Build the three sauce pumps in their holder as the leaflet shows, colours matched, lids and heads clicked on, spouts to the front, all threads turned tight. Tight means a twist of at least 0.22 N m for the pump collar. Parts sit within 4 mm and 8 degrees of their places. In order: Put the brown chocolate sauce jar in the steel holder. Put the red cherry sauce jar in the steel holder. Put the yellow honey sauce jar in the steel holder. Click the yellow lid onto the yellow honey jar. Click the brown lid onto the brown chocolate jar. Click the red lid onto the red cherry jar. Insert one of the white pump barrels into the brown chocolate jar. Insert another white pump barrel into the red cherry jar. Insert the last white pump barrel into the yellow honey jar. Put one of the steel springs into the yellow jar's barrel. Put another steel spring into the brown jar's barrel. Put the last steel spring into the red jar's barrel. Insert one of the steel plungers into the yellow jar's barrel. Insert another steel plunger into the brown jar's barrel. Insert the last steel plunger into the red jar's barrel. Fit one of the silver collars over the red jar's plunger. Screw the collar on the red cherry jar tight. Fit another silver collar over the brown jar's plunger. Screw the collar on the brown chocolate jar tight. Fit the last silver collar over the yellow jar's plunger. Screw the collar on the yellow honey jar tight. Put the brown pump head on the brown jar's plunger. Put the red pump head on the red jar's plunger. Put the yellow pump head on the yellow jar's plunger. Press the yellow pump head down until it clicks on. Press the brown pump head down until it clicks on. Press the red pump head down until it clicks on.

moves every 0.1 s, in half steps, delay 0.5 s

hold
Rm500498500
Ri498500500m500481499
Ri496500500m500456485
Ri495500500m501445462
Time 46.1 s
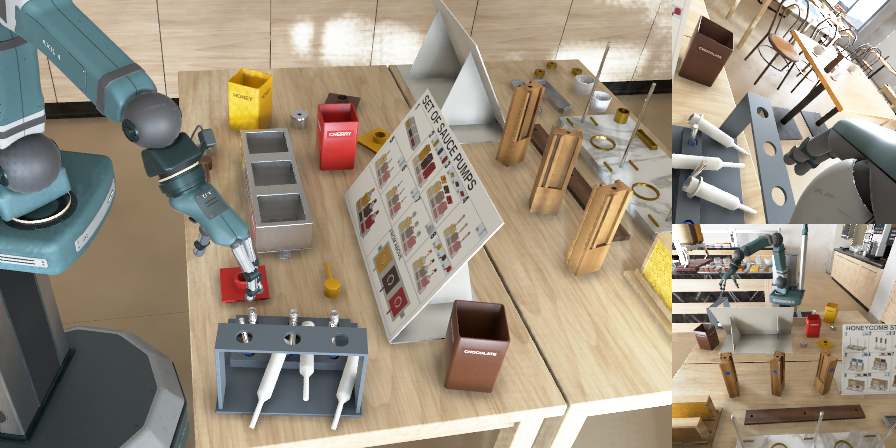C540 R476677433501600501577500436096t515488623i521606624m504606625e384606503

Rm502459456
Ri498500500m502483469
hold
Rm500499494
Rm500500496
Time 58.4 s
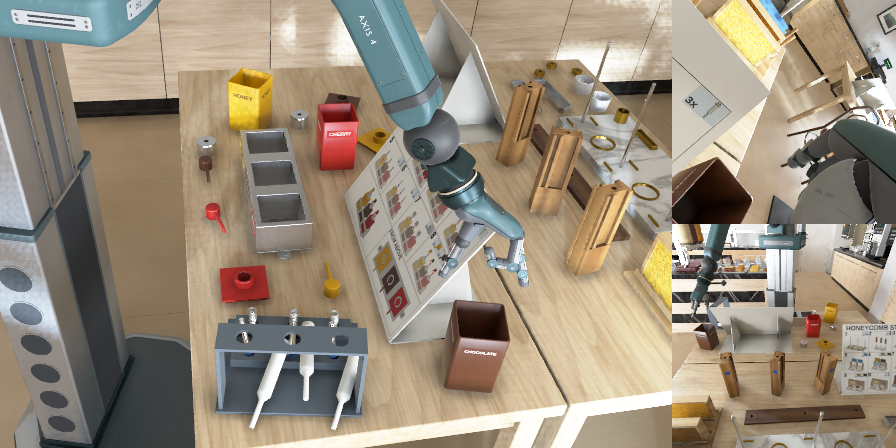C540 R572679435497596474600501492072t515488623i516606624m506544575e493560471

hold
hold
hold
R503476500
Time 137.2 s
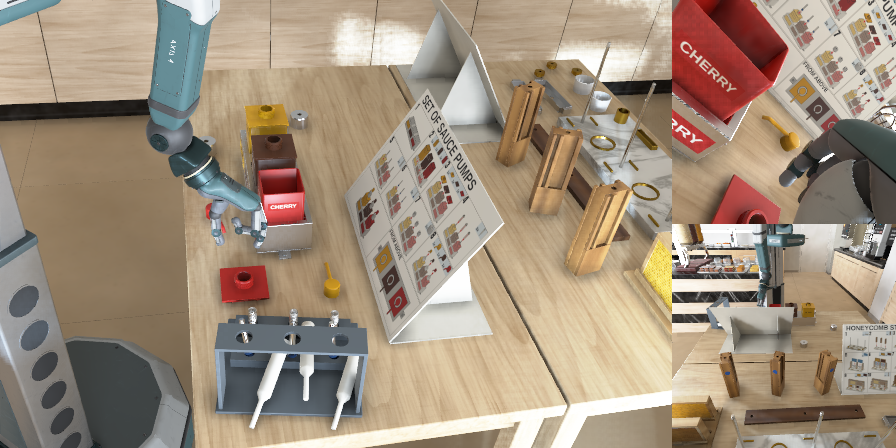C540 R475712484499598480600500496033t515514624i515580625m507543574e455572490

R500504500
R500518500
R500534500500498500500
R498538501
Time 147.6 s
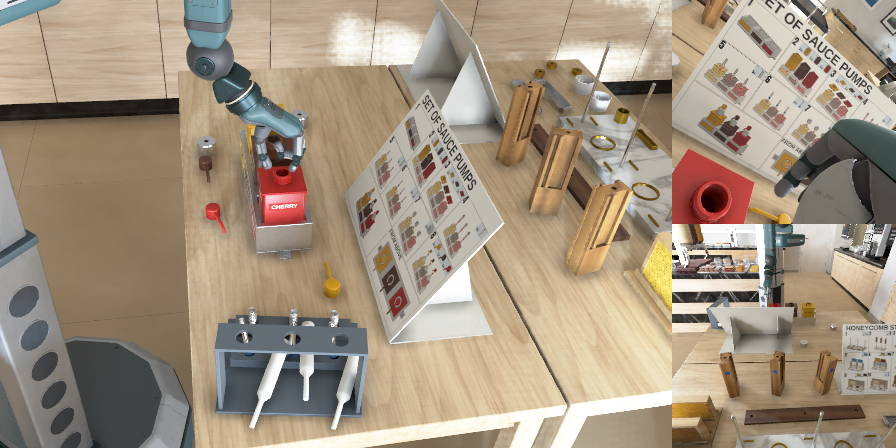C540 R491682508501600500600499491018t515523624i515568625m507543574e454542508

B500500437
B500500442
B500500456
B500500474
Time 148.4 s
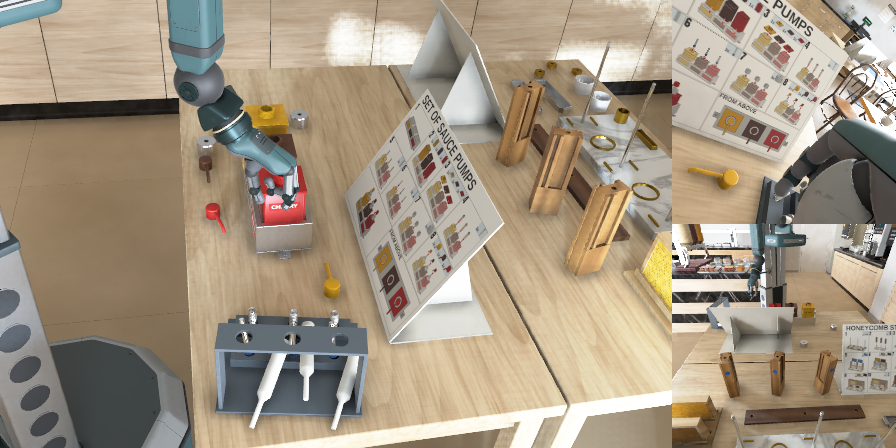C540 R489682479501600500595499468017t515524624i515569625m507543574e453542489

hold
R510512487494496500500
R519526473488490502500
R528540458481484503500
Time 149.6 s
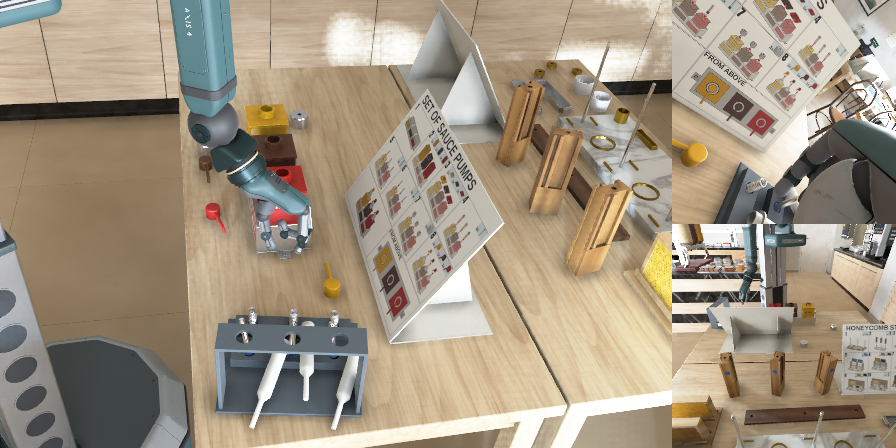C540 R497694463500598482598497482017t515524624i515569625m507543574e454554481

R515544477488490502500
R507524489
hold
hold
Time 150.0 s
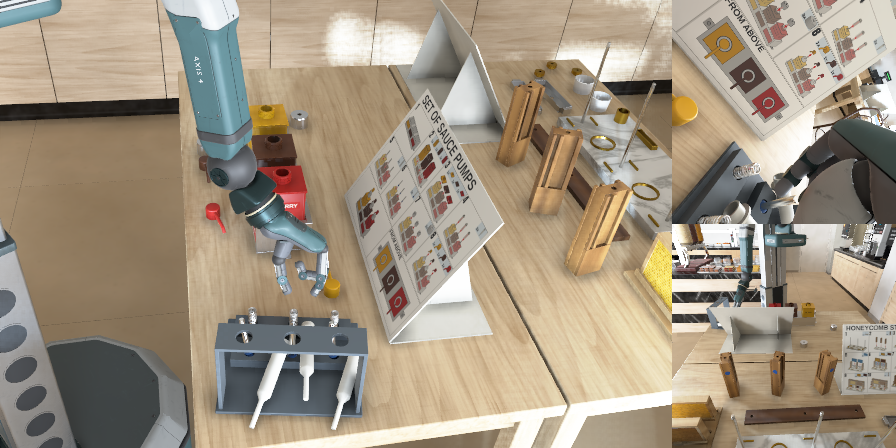C540 R504707451501594465600499499017t515524624i515569625m507543574e454569477

hold
R501518492
R501538483499502498500
R499544480
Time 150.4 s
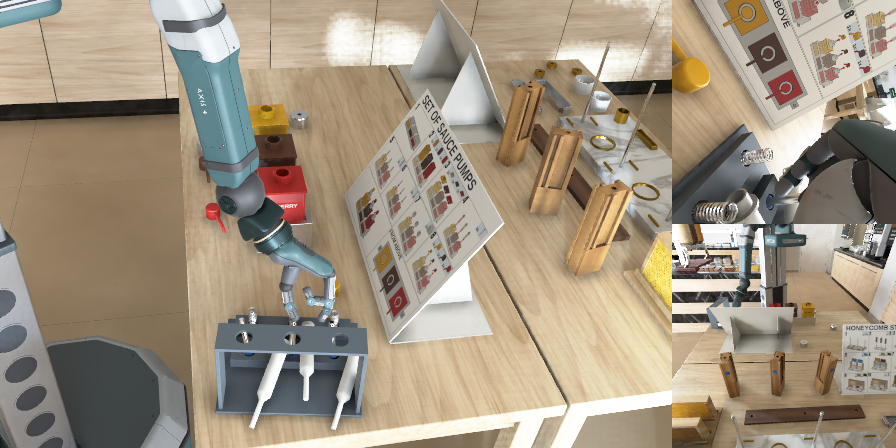C540 R507714446502591459600500505017t515524624i515569625m507543574e453581475

R500536484500502500500
R501520492500502500500
hold
hold
Rt500505500i500494500
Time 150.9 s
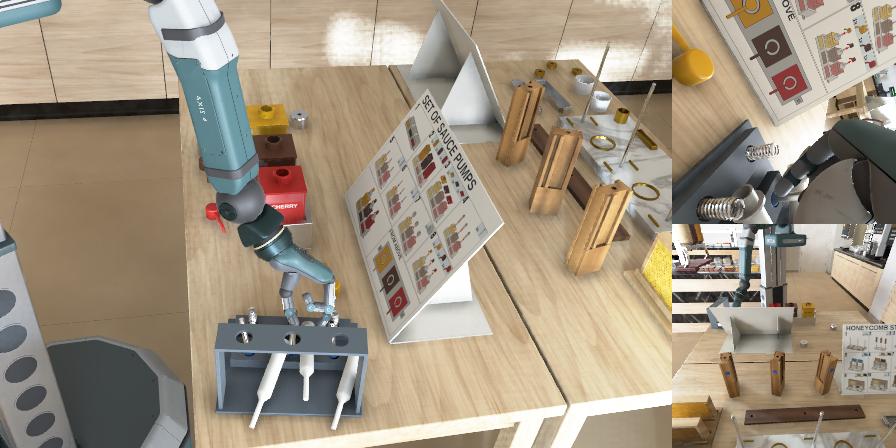C540 R507718445502591458600500504017t515524624i515569625m507543574e452585475

Rt500511500i501489500
Rt500501500i500497500
Rt500508498i501492497m500500499
Rt501515495i502485494m500500497
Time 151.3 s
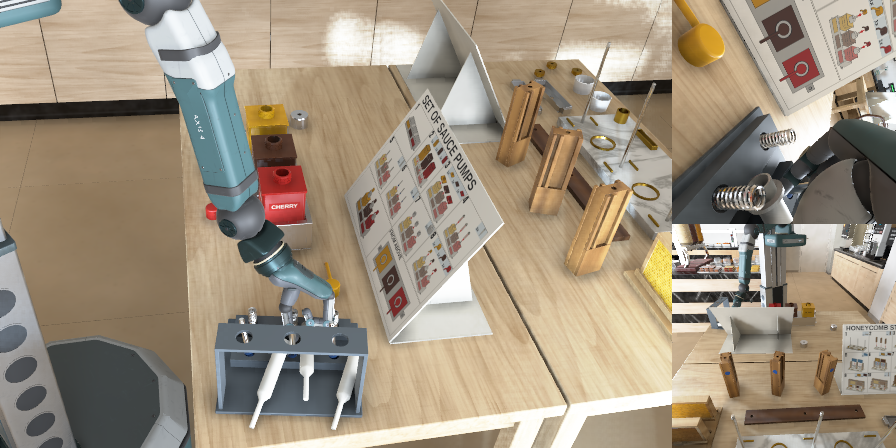C540 R507723442501591458600500503017t515524624i515569625m507543574e450591474

Rt502522493i503480493
Ri503482493m500500497
Rm500500497
Ri503481493m500500497
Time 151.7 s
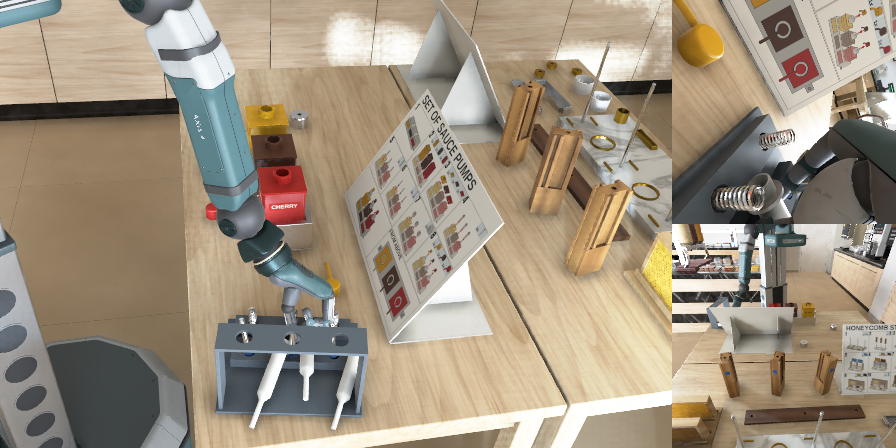C540 R507723442501591458600500503009t515529624i516563626m507543574e450591474

Rm500500497
Ri503482493m500500497
R500498500
R500490500m500500497
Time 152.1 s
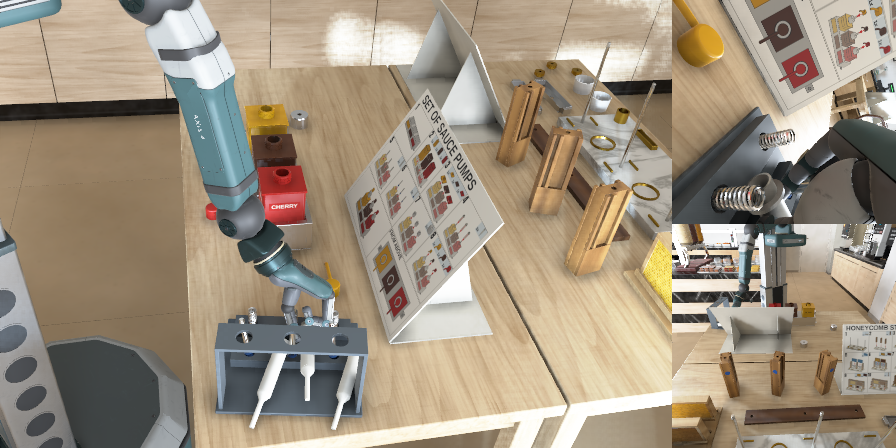C540 R507723442501591458600500503006t515531624i516561625m507544570e450591474

R500478500
R499464508
R498456520500496500500m500501498
R498460544500492500500
R499470567500488500500
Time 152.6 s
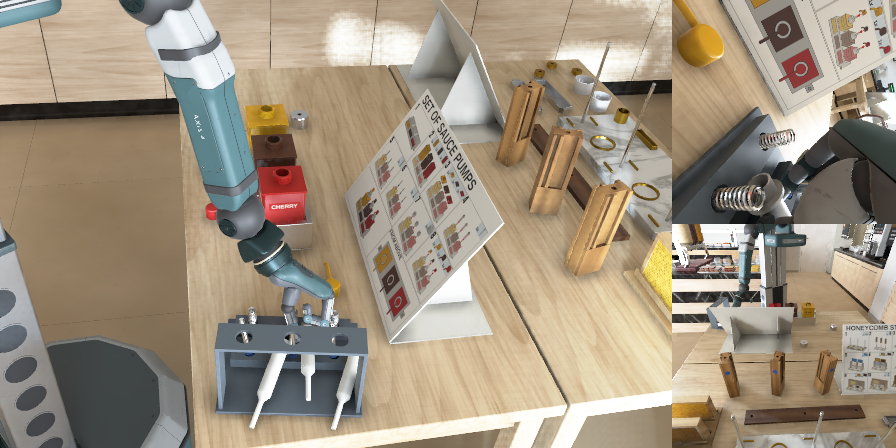C540 R507722442501591458600500503006t515531624i516561625m507544566e450591474

R499480579500486500500
R499484579500486500500
R497488565501488502500
R497484547501492502500
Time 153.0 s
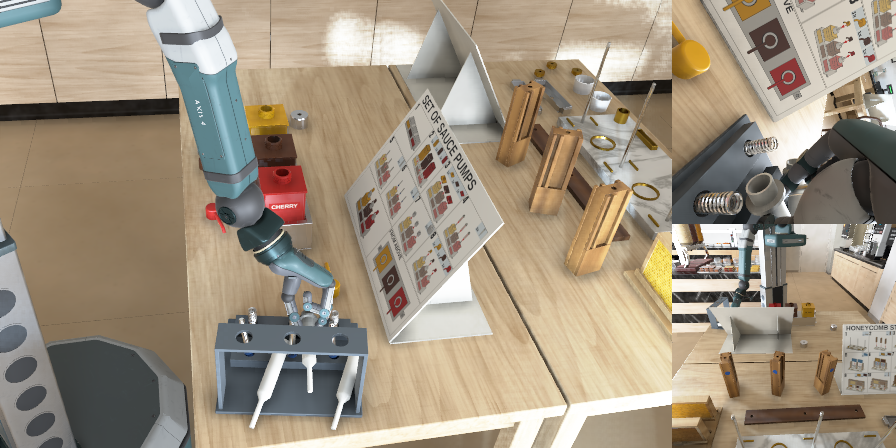C540 R507716444502591458600500504006t515531624i517561625m507544564e452583475

R496466532503500497500
R495444528509506492500
R490430537517514489500
R483426551523518483500
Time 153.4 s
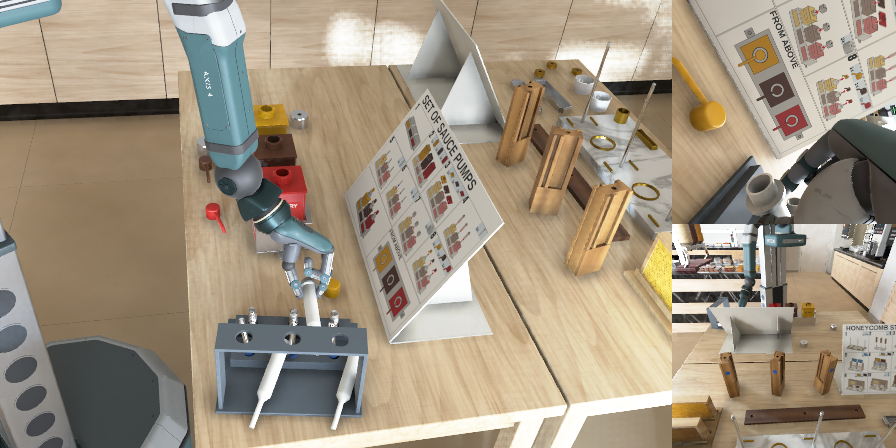C540 R507711459506591458599499513006t515531624i517561625m507545563e456576481

R481432558526520481500
R481440561529520481500t503520493
R482448560530520483500
R482452560530518483500
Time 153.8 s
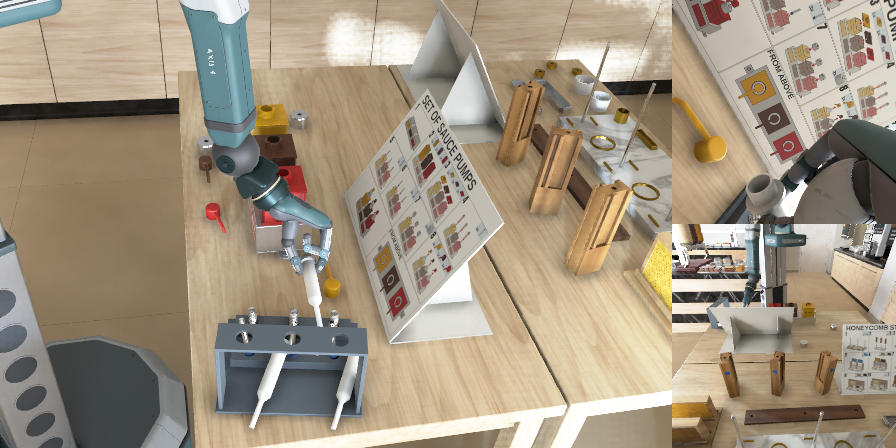C540 R506704467509592461599497514006t515531624i517561625m507545563e457569485

R479456559531518481500
R479458559531518481500
R481460561533516483500
R481462561533514483500
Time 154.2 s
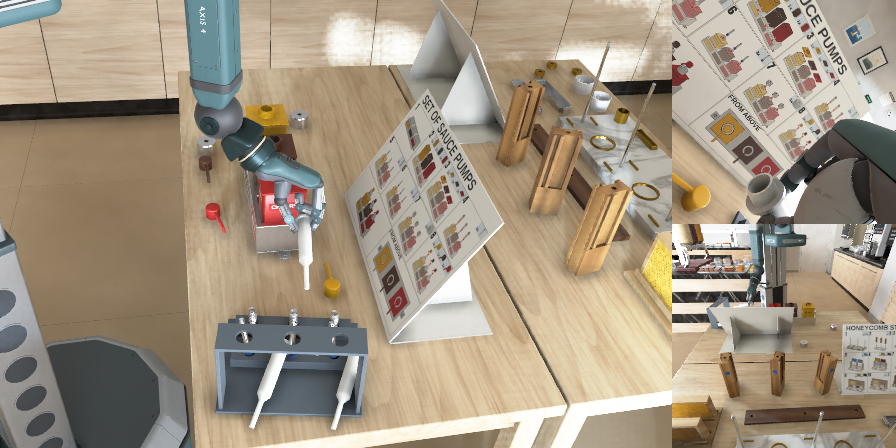C540 R503690479516596476599483499006t515532624i517561625m507545563e457556490

R481462561534514484500
R481462561534512484500
R481464561535510486500
R482464560535510486500
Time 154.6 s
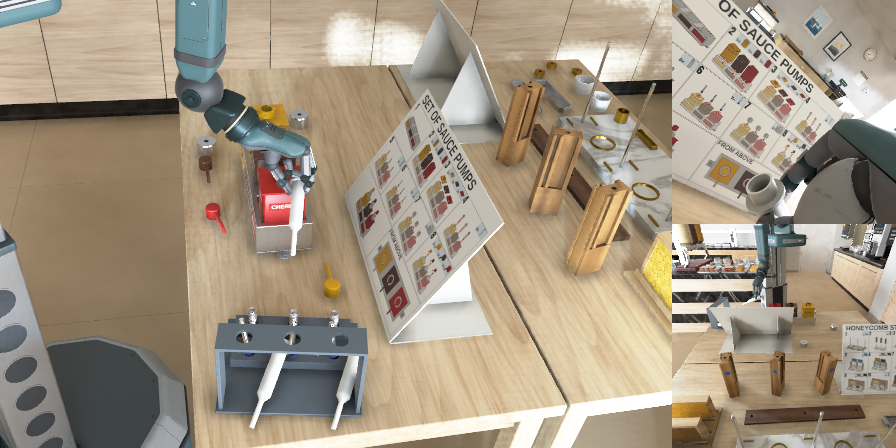C540 R499679493528596496594472480006t516532624i517561625m507545563e457548498

R482464560537510488500
R482466560537508488500
R481468561537506488500
R481470561538506489500
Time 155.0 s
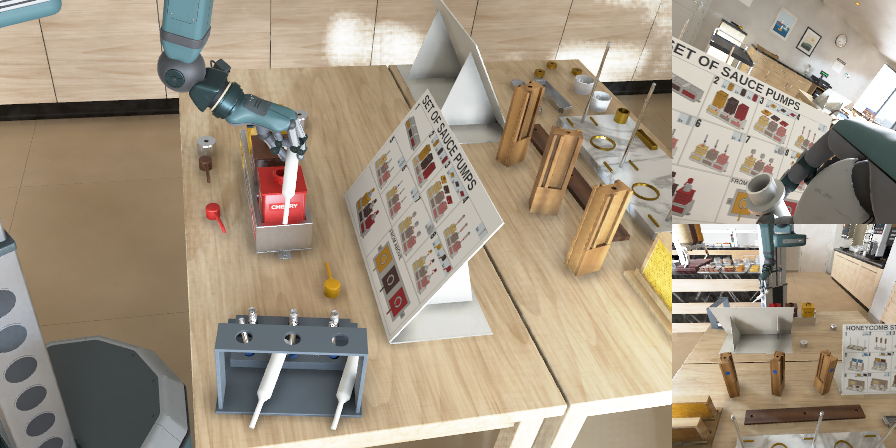C540 R495672504537592513589469465006t516532624i517561625m507545563e457546503

R482472560539504491500
R482474560538504492500t504520493
R482478560538502492500
R484484558539500493500
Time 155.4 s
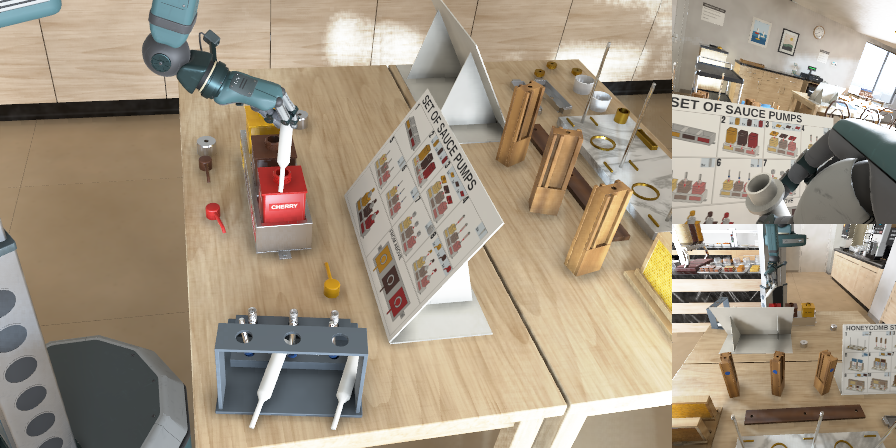C540 R492664517547582533583472452006t516532624i517561625m507545563e457544510

R484492558540500495500
R485502554537500495500
R488520542529498497500
R492532528517498499500
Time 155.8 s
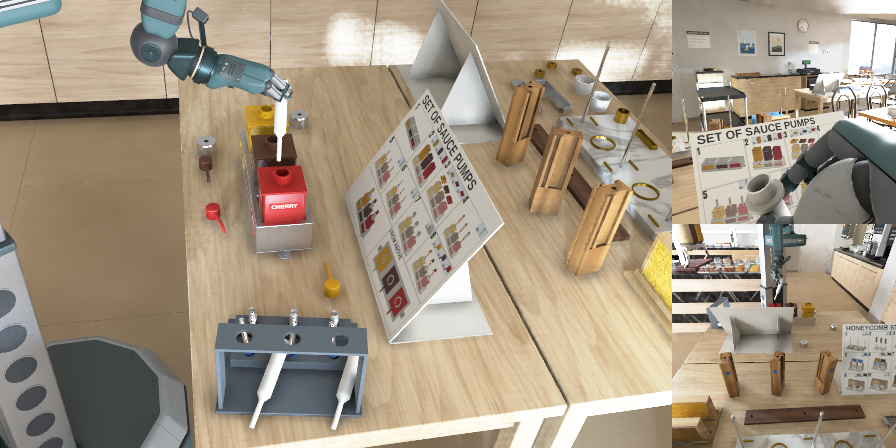C540 R488658530554567551579480442006t516532624i517561625m507545563e457544518

R497524515510498499500
R500510506
hold
R499500498
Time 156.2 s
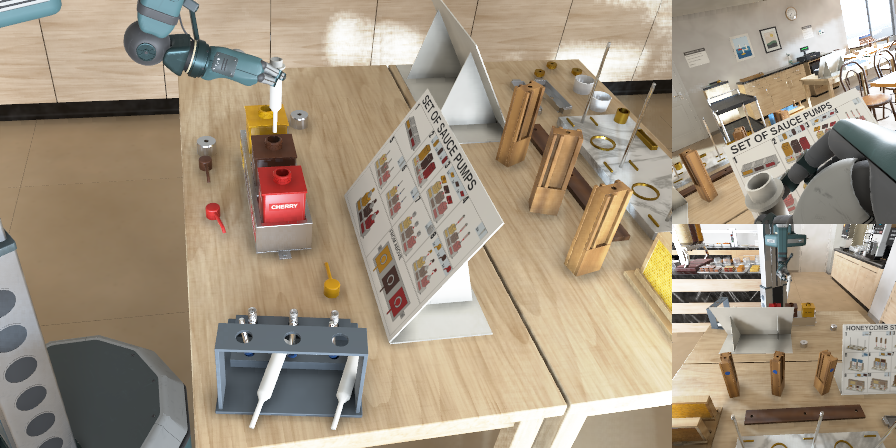C540 R485655542556549567579494439006t517532624i517561625m507545563e458549527

hold
hold
hold
R502500499500500500500
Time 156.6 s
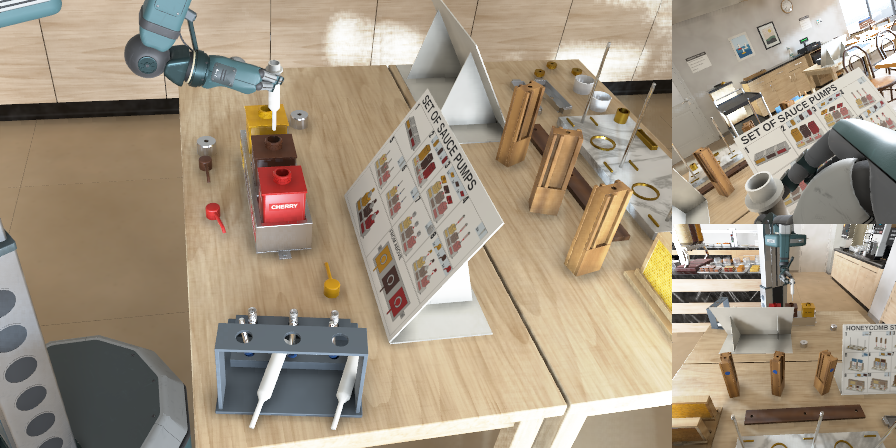C540 R484659546556542571579499439006t517532624i517561625m507545563e459556531

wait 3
R499522498494498500500
R499546498492498499500
R502564499
R502568499
R499560498498500501500t501520493i502482493
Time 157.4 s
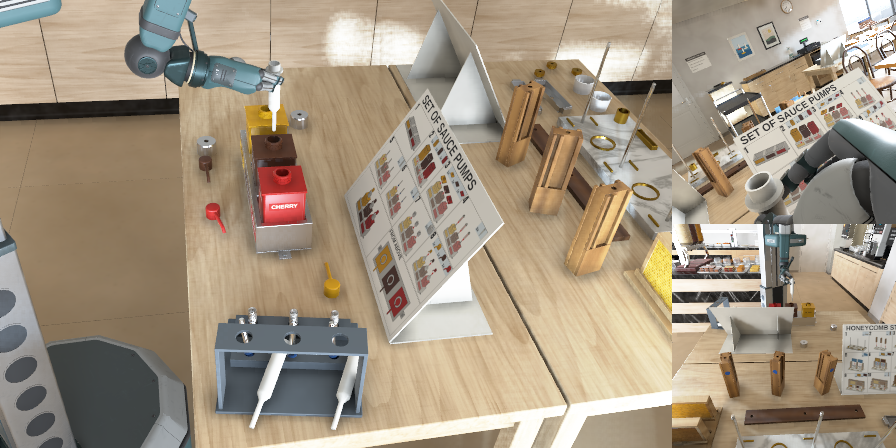C540 R484659545556542571579499439006t517532624i517561625m507545563e459557530

R499548498
R499542498
R500544500
R500550500
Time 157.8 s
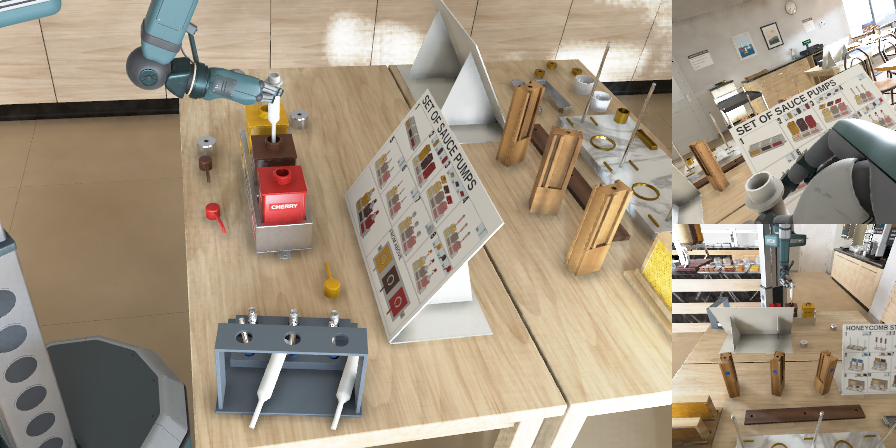C540 R484667545556544570580496440006t517532624i517561625m507545563e460564531

R500554500
R499550498
R499540498
R500522497
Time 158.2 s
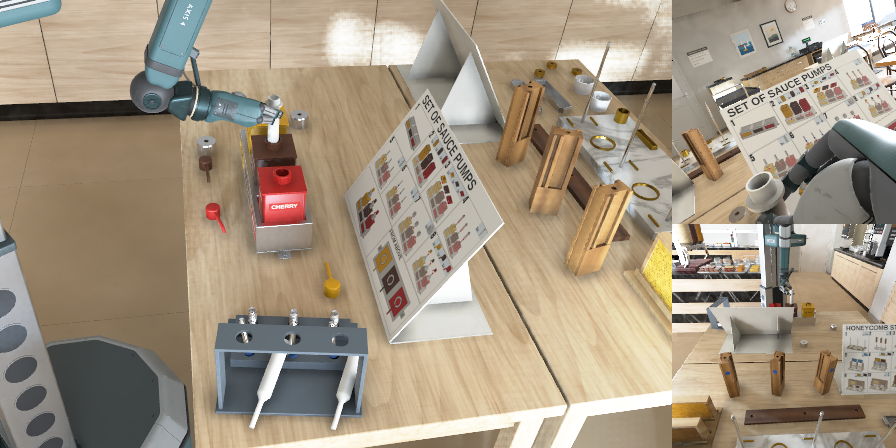C540 R484678545555545570580496440006t517532624i515561625m507545563e460575531

hold
R500500500
hold
hold
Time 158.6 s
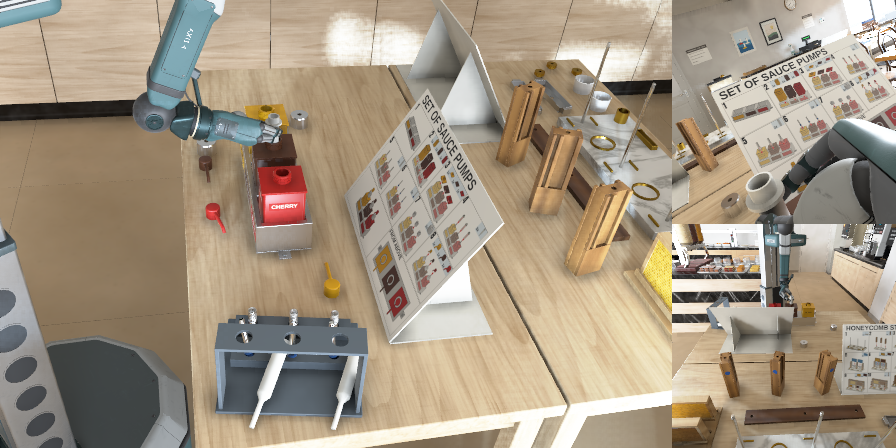C540 R484689545555545570580496440006t516532624i515561625m507545563e459585530

hold
R500498500t500510497i501491497
Rt500499500i500499500
R500496500t500498500i500502500
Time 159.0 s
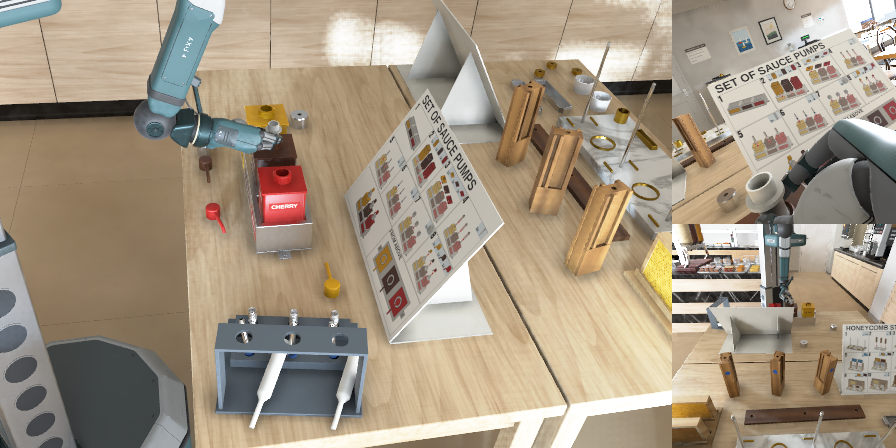C540 R484692545555545570580496440006t516532624i515561625m507545563e458588530

Rt500496500i500504500
Rt500490500i500511500m500500502
Rt500488500i500512500m500497504
Rt500491500m500498508
Rt499496500m500499507
Rm499501506
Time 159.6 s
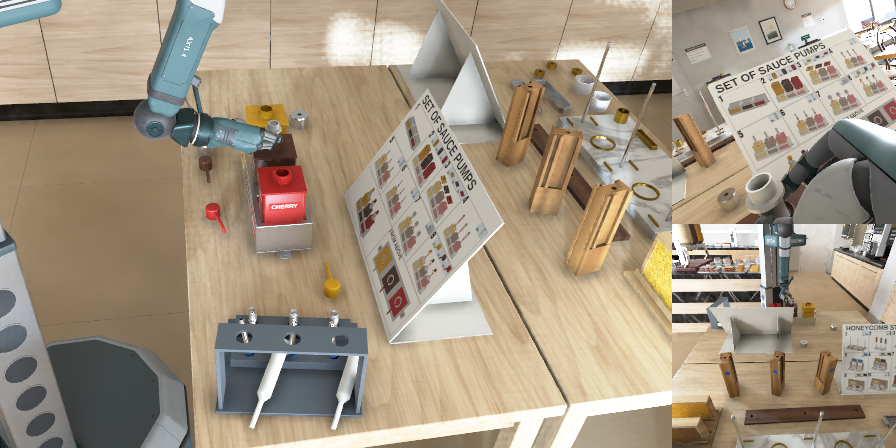C540 R484691545555545570580496440009t516529624i515563625m507545563e458588530

Rm499501504
hold
R491490489500502500500
R479476476500506500500
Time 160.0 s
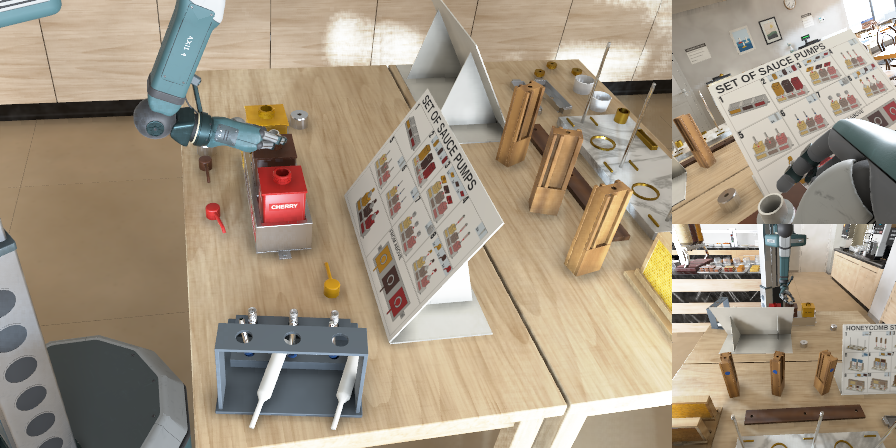C540 R484691545555545570580496440025t516519624i515575625m507542567e458587530

R477470470500506500500
R482470473497506500500t500502500i500499500
R494474468491506502500t500505500i500496500
R502478456483506504500
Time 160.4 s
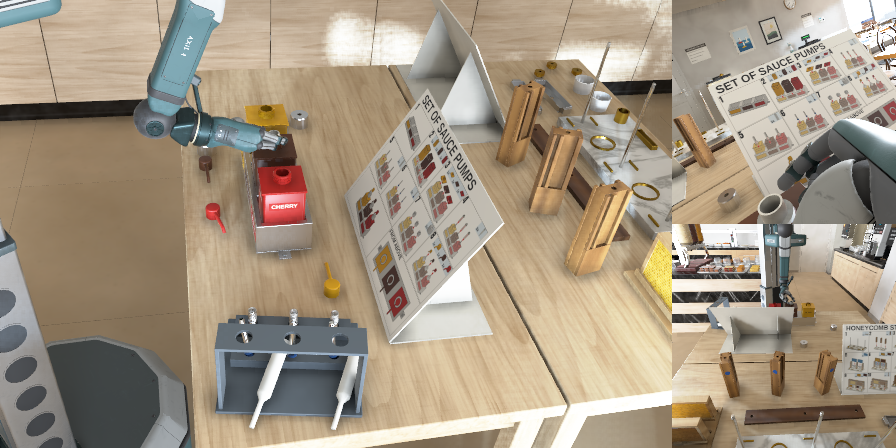C540 R484691545555545570580496440027t515517624i515576625m506543573e458587530

R511484441474506506500t500504500i500496500
R513490426467506510500t500503500i500496500
R515496419463506512500i500498500
R516500416465506514500t500499500i499500500
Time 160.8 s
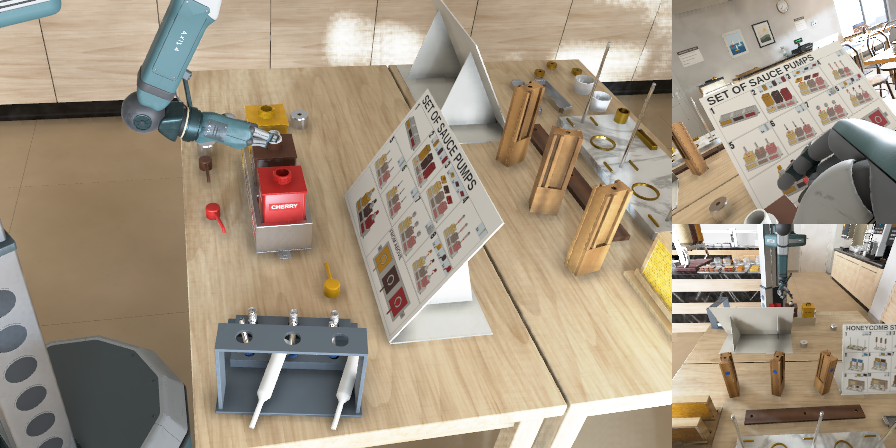C540 R480686540558546568577496437027t515518624i515576625m506543574e460584527

R517502415464504517500t500504499i500496499
R517504412464504517500t500499500i500500501
R519506411466502518500t500504500i500496500
R518510409466500521500t500499501i500501501
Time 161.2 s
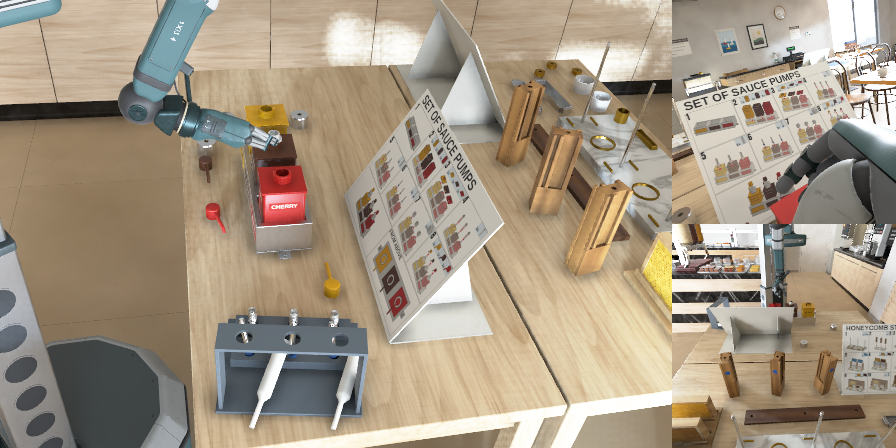C540 R482683528558559556575488435019t515523624i516571625m506543574e462576518

R519510408467498523500t500505500i500494499
R519510405468496524500t500499500i500501500
R521510404469494526500
R518512404471492527500
